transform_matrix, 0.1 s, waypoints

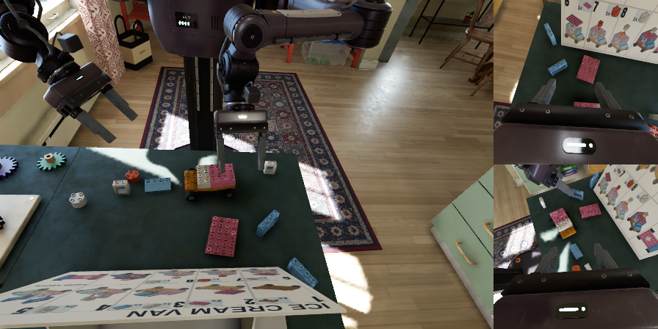R 495 -144 196, 22 67 -71, 95 -31 0, 70. L 550 116 141, 61 7 -79, 12 -99 0, 77. Base. Camera 942 61 553, -69 12 -72, 6 99 10
right matrix: 0.219 0.951 0.219 0.495 0.677 -0.310 0.667 -0.144 0.702 0.002 -0.712 0.196; gripper: 0.070
left matrix: 0.785 0.117 0.608 0.550 0.093 -0.993 0.071 0.116 0.612 0.001 -0.791 0.141; gripper: 0.077
base: 0.000 0.000 0.000

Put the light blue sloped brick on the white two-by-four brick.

right matrix: 0.289 0.913 0.287 0.490 0.650 -0.408 0.641 -0.219 0.703 0.001 -0.711 0.226
left matrix: 0.775 0.112 0.621 0.534 0.089 -0.994 0.067 0.017 0.625 0.004 -0.781 0.121
